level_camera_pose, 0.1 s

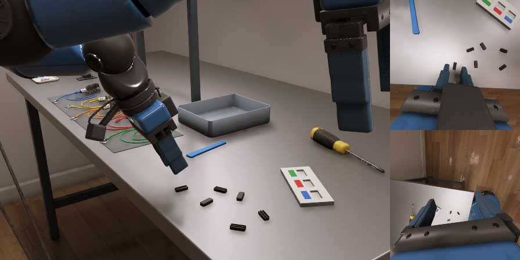R 168 119 398, 17 98 1, -65 12 -75, 94. L -50 307 693, 37 91 18, 44 0 -90, 28. Camera 368, -1 34 94, 100 4 0
R542530350517598501435512425094 L487577423537591518544500410028

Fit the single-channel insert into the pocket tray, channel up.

L489580424537591518544500410028
